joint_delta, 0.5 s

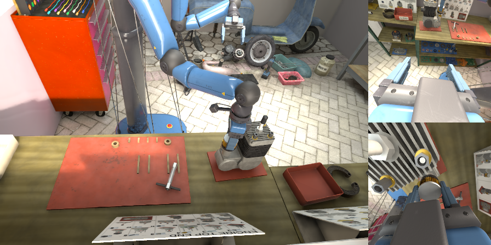R joints 18 32 73 0 -104 -34, 595 -383 175, 1 0 -100, 28 -96 0, 53. L joints 30 -6 126 63 -111 -68, 407 190 278, 33 -77 -54, -92 -39 0, 94. Torso joints 776. Base. Camera 612 -946 803, -24 65 -72, 90 43 8

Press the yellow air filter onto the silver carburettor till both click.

R502502470501526499490 L494503498497503503500 B500500500
